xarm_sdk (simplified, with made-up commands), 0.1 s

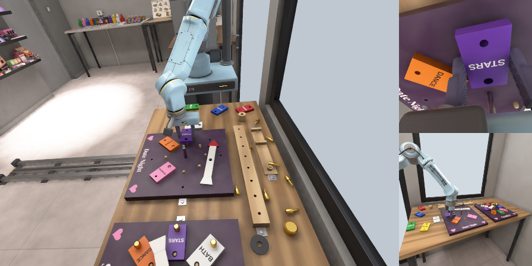R 612 -76 27, 0 0 -100, 3 100 0, 43. Base. Camera 1169 35 471, -78 -6 -62, 1 99 -10
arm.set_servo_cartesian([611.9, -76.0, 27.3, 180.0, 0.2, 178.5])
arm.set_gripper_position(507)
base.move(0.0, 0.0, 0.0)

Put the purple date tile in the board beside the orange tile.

arm.set_servo_cartesian([611.0, -76.3, 17.8, 180.0, 0.2, 178.0])
arm.set_gripper_position(452)
